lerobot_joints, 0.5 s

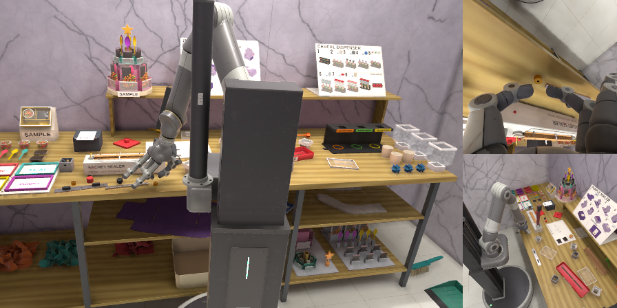R joints -34 27 14 138 -14 1 -73, 332 332 37, 11 26 -96, -68 73 12, 22, tips 0 -24 158, 30 122 159, 0 21 160, -30 125 157. Torso joints 734. Base. Camera -1008 149 739, 91 -8 -40, -6 -100 7
{"j1.pos": -33.8, "j2.pos": 27.1, "j3.pos": 14.0, "j4.pos": 137.5, "j5.pos": -14.2, "j6.pos": 0.7, "j7.pos": -72.8, "grip.pos": 14, "thumb_x.pos": 0.0, "thumb_y.pos": -23.6, "thumb_z.pos": 157.8, "index_x.pos": 30.3, "index_y.pos": 122.1, "index_z.pos": 159.4, "middle_x.pos": 0.0, "middle_y.pos": 21.2, "middle_z.pos": 159.9, "ring_x.pos": -30.3, "ring_y.pos": 124.9, "ring_z.pos": 156.6, "t1.pos": 734.2, "forward.pos": 0.0, "left.pos": 0.0, "turn_left.pos": 0.0}

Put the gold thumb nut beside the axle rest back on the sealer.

{"j1.pos": -36.7, "j2.pos": 31.0, "j3.pos": 10.8, "j4.pos": 136.7, "j5.pos": -13.3, "j6.pos": -3.2, "j7.pos": -71.7, "grip.pos": 14, "thumb_x.pos": 0.0, "thumb_y.pos": -23.7, "thumb_z.pos": 157.8, "index_x.pos": 30.3, "index_y.pos": 124.8, "index_z.pos": 156.7, "middle_x.pos": 0.0, "middle_y.pos": 21.1, "middle_z.pos": 159.7, "ring_x.pos": -30.3, "ring_y.pos": 124.9, "ring_z.pos": 156.7, "t1.pos": 734.2, "forward.pos": 0.0, "left.pos": 0.0, "turn_left.pos": 0.0}
